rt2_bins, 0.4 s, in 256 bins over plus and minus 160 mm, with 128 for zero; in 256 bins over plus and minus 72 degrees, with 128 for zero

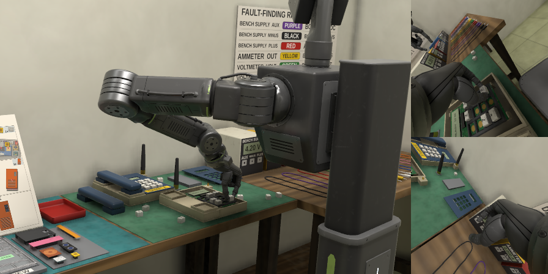R 408 -267 155, -3 2 -100, 95 32 -2, 20, tips 13 17 104, 13 62 105, 5 36 62, -8 34 55, -18 32 50. L 291 22 44, 0 0 -100, -2 100 0, 5, tips 12 -26 105, 13 -52 105, 6 -37 56, -9 -34 50, -18 -34 46. Base. Camera -717 1120 526, 70 -68 -21, -69 -72 5

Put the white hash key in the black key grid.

0 82 156 94 138 135 171 189 128 128 128 128 128 128 128 128 128 128 128 128 128 128 128 128 128 127 128 128 128 230 127 135 129 127 121 130 128 128 128 128 128 128 128 128 128 128 128 128
